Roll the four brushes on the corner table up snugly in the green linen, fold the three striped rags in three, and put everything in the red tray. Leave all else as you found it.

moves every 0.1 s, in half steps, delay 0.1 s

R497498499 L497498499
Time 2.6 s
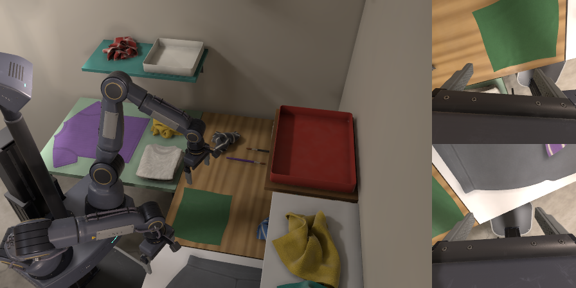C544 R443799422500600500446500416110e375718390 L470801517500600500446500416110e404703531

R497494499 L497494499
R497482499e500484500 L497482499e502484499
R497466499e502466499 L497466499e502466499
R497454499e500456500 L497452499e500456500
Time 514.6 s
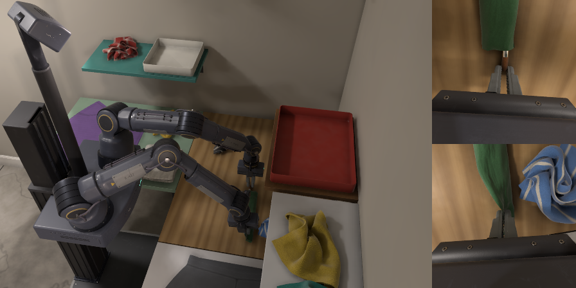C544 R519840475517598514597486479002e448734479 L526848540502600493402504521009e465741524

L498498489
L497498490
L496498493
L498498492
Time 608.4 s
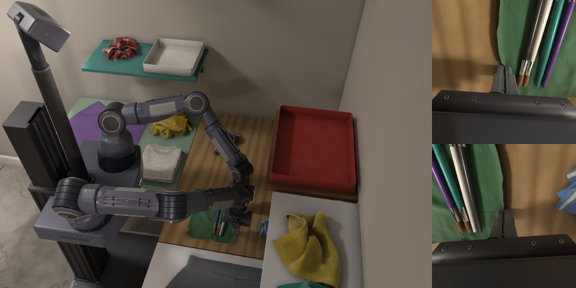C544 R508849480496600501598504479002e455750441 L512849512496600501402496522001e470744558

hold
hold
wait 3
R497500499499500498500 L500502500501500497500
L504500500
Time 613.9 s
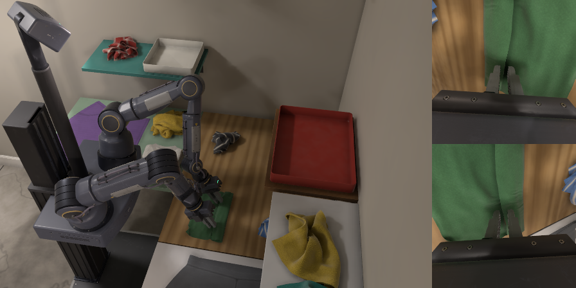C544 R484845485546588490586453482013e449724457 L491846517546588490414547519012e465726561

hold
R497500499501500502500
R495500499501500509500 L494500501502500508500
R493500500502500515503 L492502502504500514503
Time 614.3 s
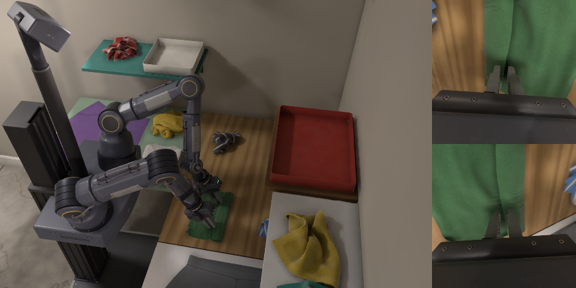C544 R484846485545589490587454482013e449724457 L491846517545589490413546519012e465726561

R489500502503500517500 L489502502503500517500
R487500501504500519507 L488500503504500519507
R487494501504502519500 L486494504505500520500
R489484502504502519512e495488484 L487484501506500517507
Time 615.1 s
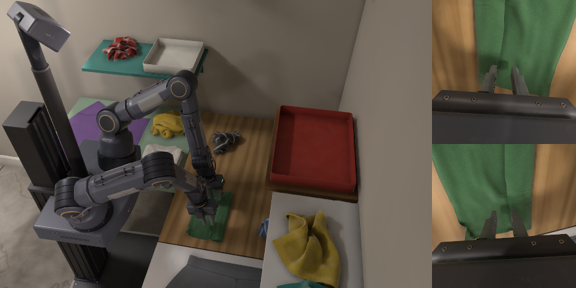C544 R480842486521598495596478480025e447720451 L488842518522598496405522520025e459713547

L496500500
hold
R498498497500500500512 L498500497500498500509
R498492485505498501500 L502498485500498504500
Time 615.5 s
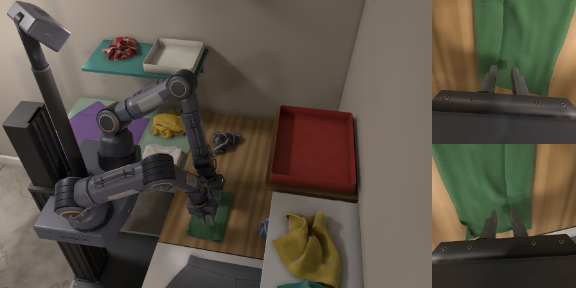C544 R480841486520598496596479479025e447720449 L487842518521598496405521521025e458712547

R498486471512498504523 L510494470503500510518
R498482459516498507500 L515492458503500512500
R497480453516498507513 L517492450502500511521
R499478452515498505500 L515492451502500511500
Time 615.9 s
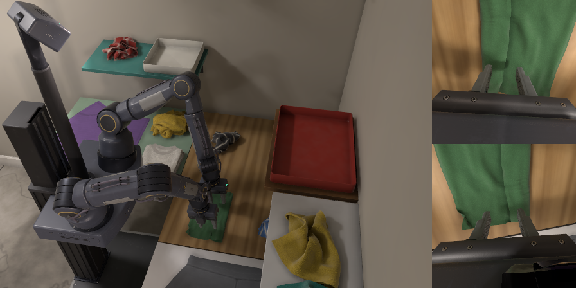C544 R480839479516599504597485479055e446719438 L490841511514599497403514521050e461716550

R499478452516498507511 L515490456502500511509
R498482454516498507500 L511494465502500511500
R501484455518498506505 L508496471502500511500
R501488460518498503500 L502502485502500508500
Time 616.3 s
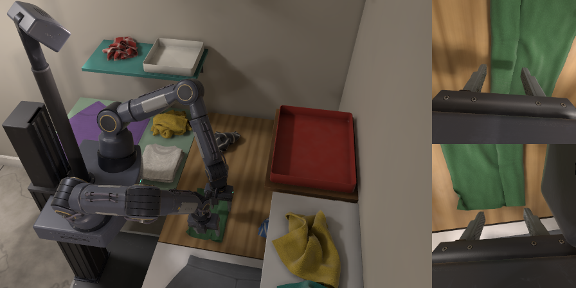C544 R480835469512598516597492479075e440720420 L493840502506600499402506521062e464722549

R503490458519500500505 L499510491
R505490462519500500500 L498518497501500502500
R505490462519500500505 L499524498
R504492465519498500500 L499528498499500503500
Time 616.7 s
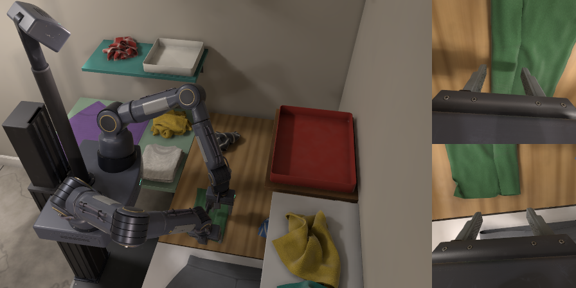C544 R482832460511595530598496479085e433725404 L493842500502600500402502521062e465726547

R503494470519498500505 L499526498
R504496479519500500500 L498522501
R502498487519500500500 L498514501501500502500
R500498493
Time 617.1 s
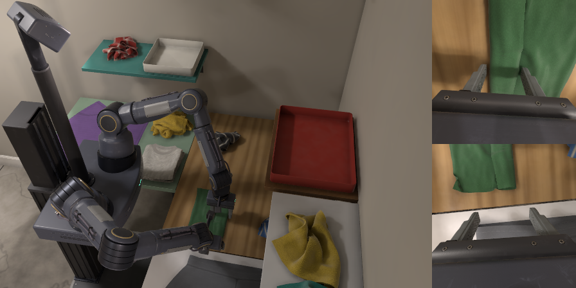C544 R483831454510590543598499479090e425733392 L493848500501600500402501521062e467731546

hold
R499496503500500500500
R499498503 L498500501500500500496
hold
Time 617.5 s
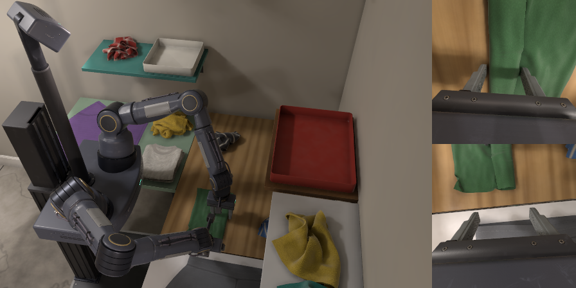C544 R483831454510588546598500479090e423736389 L493848499500600500402500521062e467732546

hold
hold
L499498503500500500496
hold
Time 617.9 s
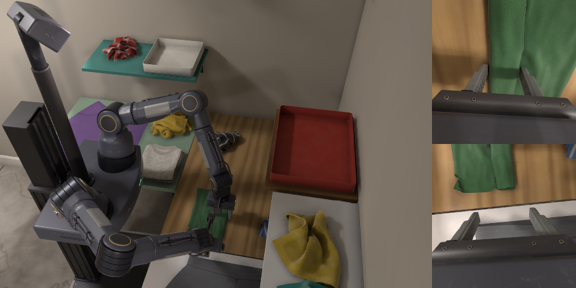C544 R483832454510588546598500479090e423736389 L493848499500600501402500521054e467732546

L500498500499500498496
hold
hold
hold
L499498503500500500496
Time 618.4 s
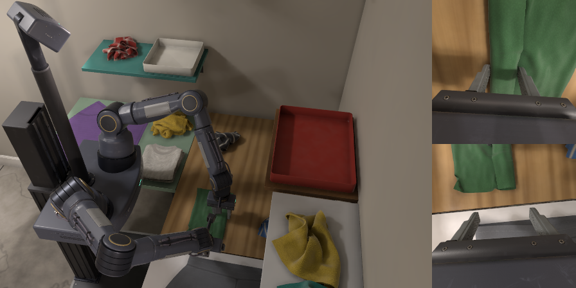C544 R483832454510588546598500479090e423736389 L494848499501600500402500521050e467732546

hold
hold
hold
L500500500
hold
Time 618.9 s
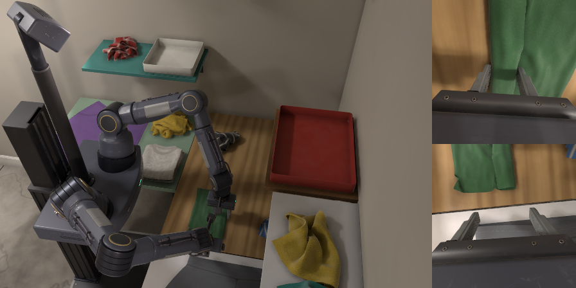C544 R483831454510588546598500479090e423736389 L494848499500600500402500521046e467732546

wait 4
R498498504 L497498502
hold
hold
L499500503
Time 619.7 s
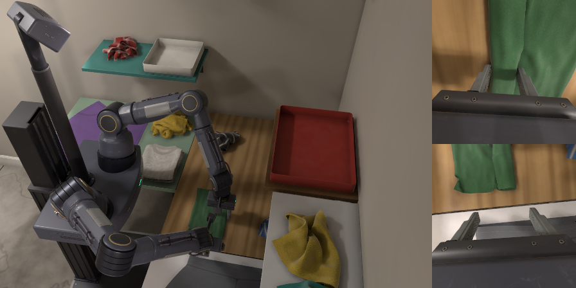C544 R483831454510588546598500479090e424736389 L494848500500600500402500521046e467732546

hold
L498498501500500500497
L498498501500500500496
L498498501500500500508
hold
L498498501500500500497
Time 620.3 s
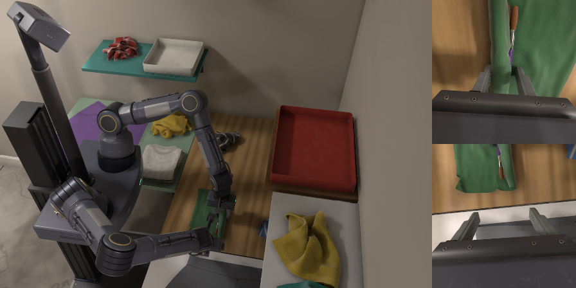C544 R483831454510588546598500479090e424736389 L494848500500600500402500521042e467732546

hold
hold
hold
hold
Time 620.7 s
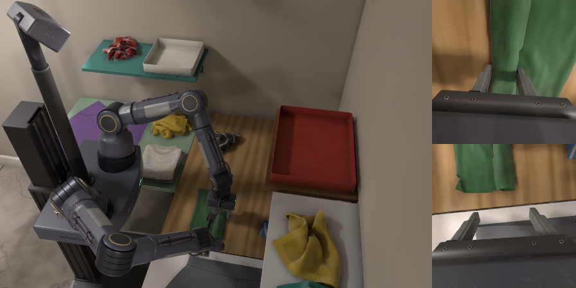C544 R483831454510588546598500479090e424736389 L494848500500600501402500521039e467732546

hold
L498500501500500500497
L498500501500500500496
hold
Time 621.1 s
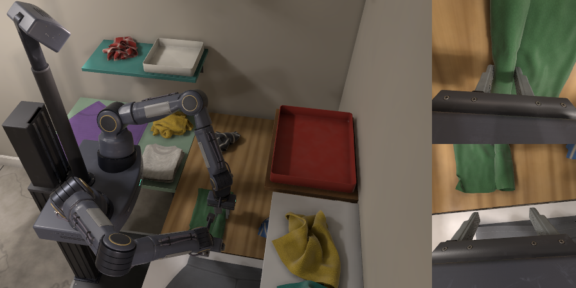C544 R483831454510588546598500479090e424736389 L494848500500600501402500521036e467732546

hold
L498498501500500500497
L498498501500500500508
L498498501500500500497
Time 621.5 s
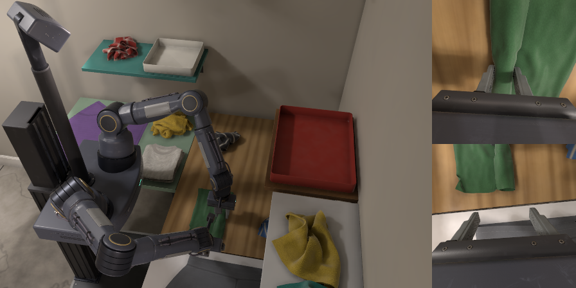C544 R483831454510588546598500479090e424736389 L494848500500600501402500521033e467732546

hold
hold
L498498501498500501508
hold
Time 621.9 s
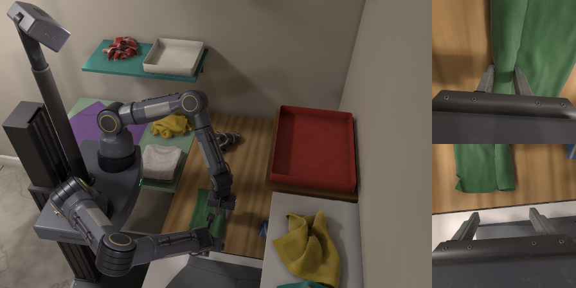C544 R483831454510588546598500479090e424736389 L494848499500600501402500521030e467732546

L499500503
hold
hold
hold
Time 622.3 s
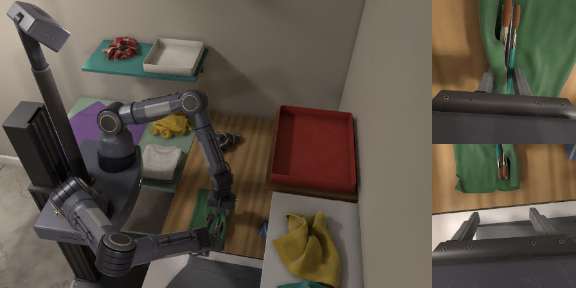C544 R483831454510588546598500479090e424736389 L494848500500600500402500521031e467732546

hold
R505500509493500500489
R512502516487500501477
R519502524482500501500
R522504524482500501472
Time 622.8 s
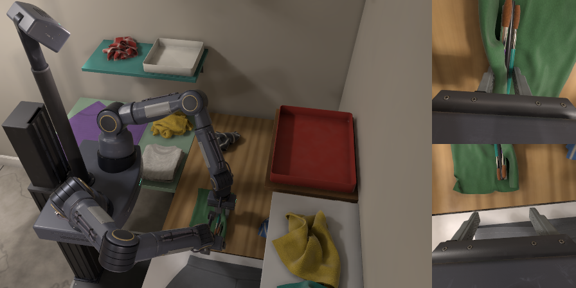C544 R484832456510590542598499479085e427734393 L494848500500600500402500521031e467732546

R522504524484500500500
R520504525484502500488
R517504525482502501500
R516506526482500501496
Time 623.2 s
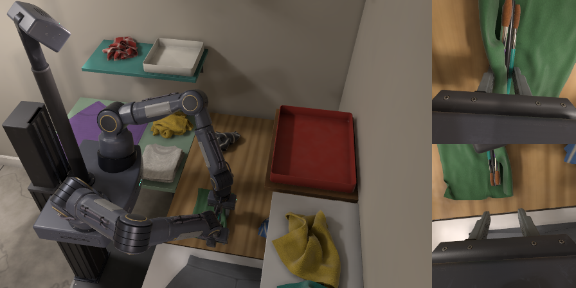C544 R489833461509595530598498479045e435730403 L494848500500600500402500521031e467732546

R512510523487500501500
R510514524489500502496
R508516521491500501500
R508516521491500501496
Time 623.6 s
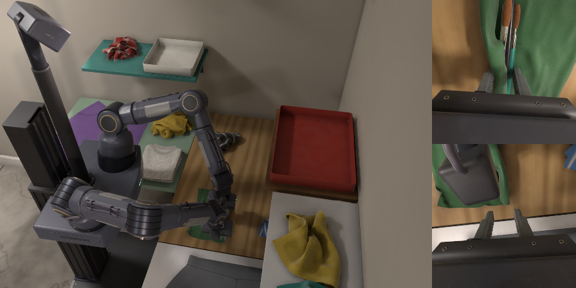C544 R492835466507598520598497479037e441729414 L494848500500600500402500521031e467732546

R505516520489500502500
R503514517491500501500
R502508511
hold
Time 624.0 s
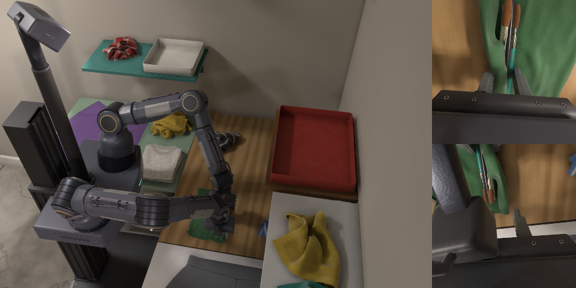C544 R494839470507599513598496479033e446731421 L494848500500600500402500521031e467732546

hold
hold
hold
R498506501
R498514501498500501500
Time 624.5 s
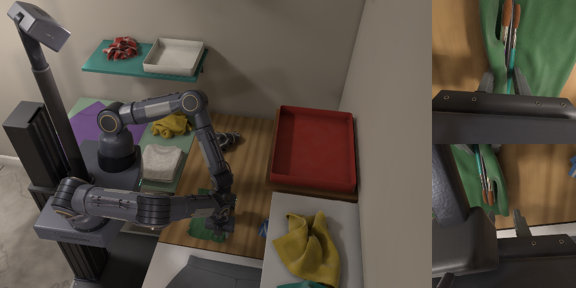C544 R494840470507599513598496479033e446731422 L494848500500600500402500521031e467732546

R499520503
R499522503500500500497
R498522504
R497520502
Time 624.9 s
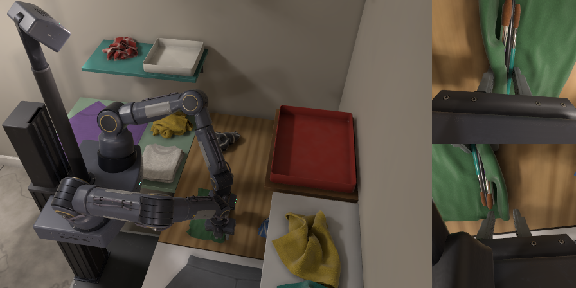C544 R494844471506599513598496479033e447734423 L494848500500600500402500521031e467732546

R498514504
R499508503
hold
hold
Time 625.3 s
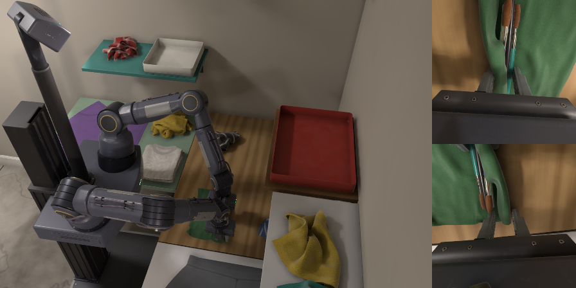C544 R494847471506599513598496479030e448736424 L494848500500600500402500521031e467732546

R497498499500500500494
hold
R497500499500500500495
hold
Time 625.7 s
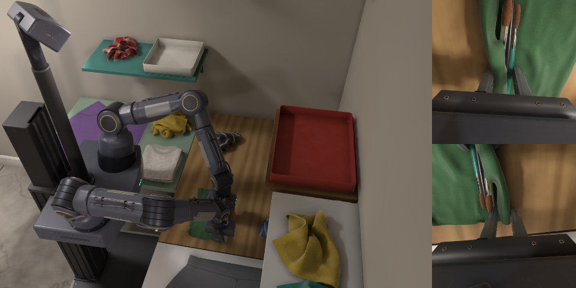C544 R494847471506599513598497479019e448736424 L494848500500600500402500521031e467732546

R498498501500500500495
R498498501
hold
hold
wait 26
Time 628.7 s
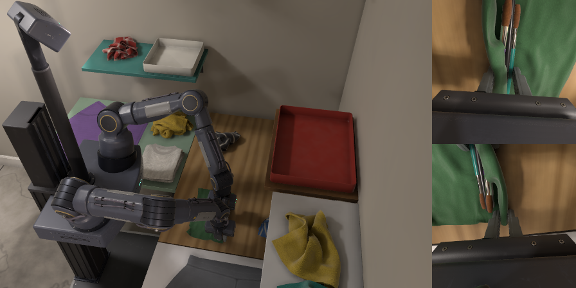C544 R494847471506599513598497479014e448736424 L494848500500600500402500521031e467732546

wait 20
R498498501500500500496
hold
R498498501500500500496
R497498499499500498497
hold
R498498501500500500500
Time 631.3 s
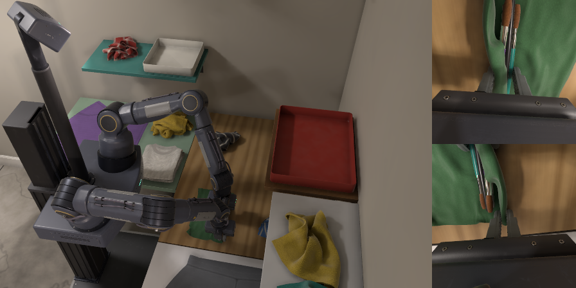C544 R494847471506599512598496479009e448736424 L494848500500600500402500521031e467732546

hold
R498500501500500500503
hold
R497498499500500500497
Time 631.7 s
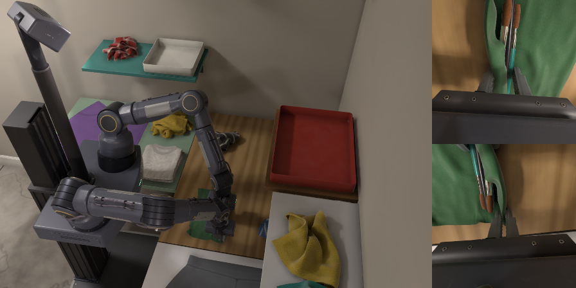C544 R494847471506599512598496479006e448736424 L494848500500600500402500521031e467732546

hold
R498498501500500500497
hold
R498500501500500500497
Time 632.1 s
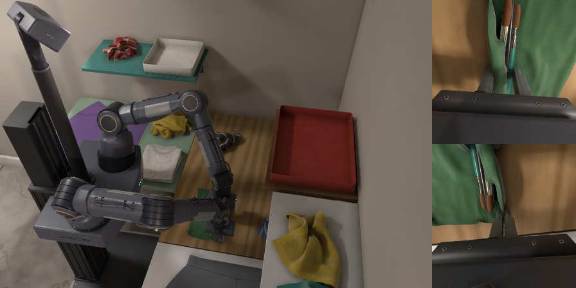C544 R494847471506599513598496479002e448736424 L494848500500600500402500521031e467732546

hold
hold
R497498499500500500505
hold
R500500500
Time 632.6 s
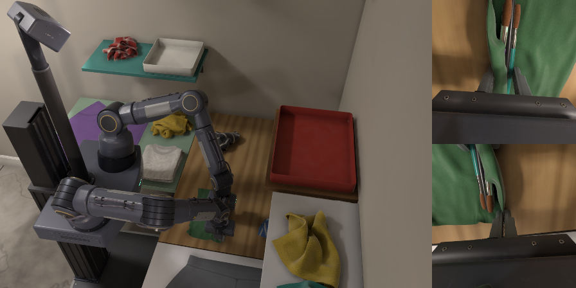C544 R494847471506599513598497479002e448736424 L494848500500600500402500521031e467732546

hold
hold
hold
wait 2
R496494500499500491490
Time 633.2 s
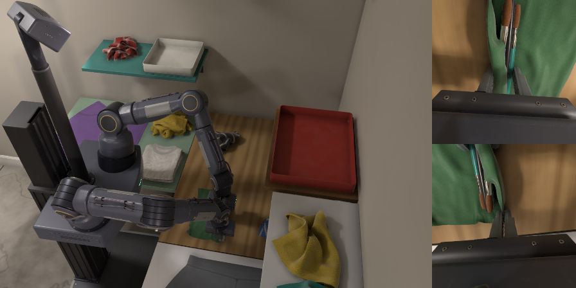C544 R494847471506599513598497479002e448736424 L494848500500600500402500521031e467732546

R496488500497500483500
R497484502495500480500
R497486502495500480500e496460528
R497486502495500480500e497460537
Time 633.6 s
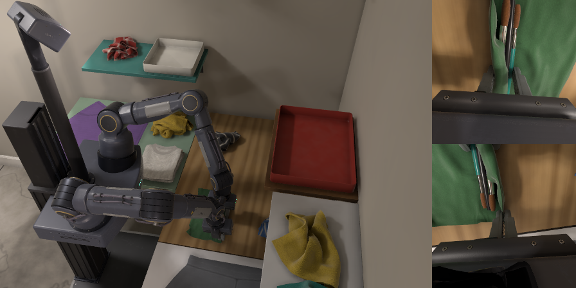C544 R494846471515598511597487480002e447730427 L494848500500600500402500521031e467732546

R496486500495500480500e496458551
R496490500495500480500e497456568
R496492500495500480500e497466565
R489494502496500481500e498482539
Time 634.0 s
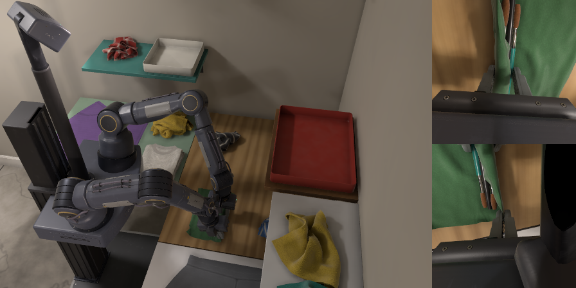C544 R493843471530595507594472480002e446721438 L494848500500600500402500521031e467732546

R487496501495500480500
R487494501494502475500
R488494503497500472500
R489494505497500472500
